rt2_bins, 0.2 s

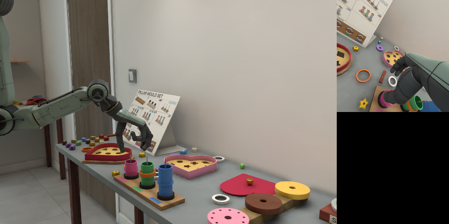R 429 -288 919, 1 -1 -100, 88 -48 2, 63, tips 19 15 148, 31 97 150, 8 98 150, -13 49 80. Base. Camera -401 -1114 1262, 77 61 -17, 62 -79 -1

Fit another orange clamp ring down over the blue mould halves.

0 148 154 117 129 130 123 114 128 128 128 128 128 128 128 128 128 128 128 128 128 128 128
